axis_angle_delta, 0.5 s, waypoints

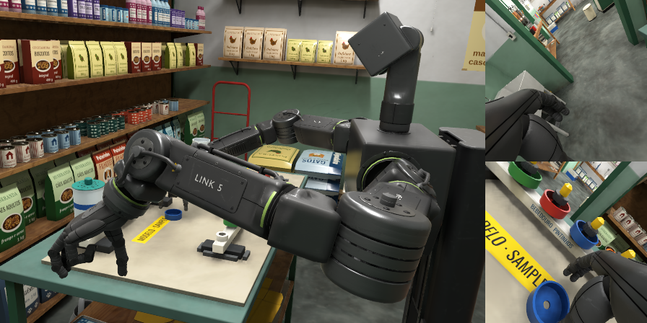R 649 -347 52, 0 0 -100, 100 -4 0, 73, tips 13 -4 104, 20 82 106, 5 82 105, -9 34 55, -18 33 50. L 529 409 265, 0 0 -100, -98 -21 0, 69, tips 13 2 105, 20 -80 105, 5 -80 105, -8 -33 55, -18 -33 50. Base. Camera 243 923 598, 14 -95 -28, -99 -16 5

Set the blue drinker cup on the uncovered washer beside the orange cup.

right position: 0.0 -0.1 -2.3; rotation: -0.61 -0.79 0.03 0.1; thumb: 0.0 -0.1 0.0; index: 0.0 0.0 0.0; middle: 0.0 0.0 0.0; little: 0.0 0.0 0.0
left position: 0.0 0.0 0.0; gripper: 6.9; thumb: 0.0 -0.1 0.0; index: 0.0 0.0 0.0; middle: 0.0 0.0 0.0; ring: 0.0 -0.1 -0.1; little: 0.0 0.0 0.0
base: 0.0 0.0 0.0
